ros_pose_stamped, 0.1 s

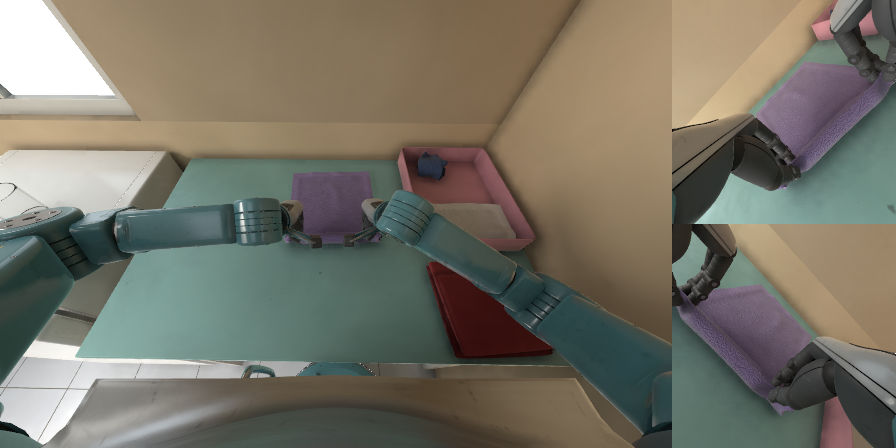R 453 -82 860, -1 0 -100, 100 9 -1, 1, tips 16 36 126, 22 52 126, 3 52 126. L 449 97 859, -1 0 -100, -100 5 1, 2, tips 17 -34 125, 21 -52 126, 4 -51 125. Base. Head 0 55. Camera 148 0 1332, 57 0 -82, 0 -100 0
right_pose: {position: {x: 0.4533, y: -0.0818, z: 0.8597}, orientation: {x: -0.675, y: -0.738, z: 0.005, w: 0.003}}
right_gripper: {position: 0.0007}
right_thumb: {thumb_x: 0.0162, thumb_y: 0.0363, thumb_z: 0.1257}
right_index: {index_x: 0.0224, index_y: 0.0519, index_z: 0.1261}
right_middle: {middle_x: 0.0033, middle_y: 0.0522, middle_z: 0.1258}
left_pose: {position: {x: 0.4488, y: 0.0969, z: 0.8594}, orientation: {x: 0.688, y: -0.725, z: -0.003, w: 0.003}}
left_gripper: {position: 0.0019}
left_thumb: {thumb_x: 0.0175, thumb_y: -0.0345, thumb_z: 0.1246}
left_index: {index_x: 0.0208, index_y: -0.0519, index_z: 0.1255}
left_middle: {middle_x: 0.0042, middle_y: -0.0509, middle_z: 0.1249}
base: {forward: 0.0000, left: 0.0000, turn_left: 0.000}
head: {pan: 0.000, tilt: 0.959}

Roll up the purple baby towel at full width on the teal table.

right_pose: {position: {x: 0.4638, y: -0.0831, z: 0.8789}, orientation: {x: -0.672, y: -0.736, z: 0.061, w: 0.052}}
right_gripper: {position: 0.0000}
right_thumb: {thumb_x: 0.0166, thumb_y: 0.0580, thumb_z: 0.1178}
right_index: {index_x: 0.0196, index_y: 0.0394, index_z: 0.1202}
right_middle: {middle_x: 0.0042, middle_y: 0.0449, middle_z: 0.1221}
left_pose: {position: {x: 0.4604, y: 0.0982, z: 0.8786}, orientation: {x: 0.686, y: -0.723, z: -0.060, w: 0.051}}
left_gripper: {position: 0.0000}
left_thumb: {thumb_x: 0.0171, thumb_y: -0.0523, thumb_z: 0.1182}
left_index: {index_x: 0.0205, index_y: -0.0416, index_z: 0.1207}
left_middle: {middle_x: 0.0040, middle_y: -0.0472, middle_z: 0.1225}
base: {forward: 0.0000, left: 0.0001, turn_left: 0.000}
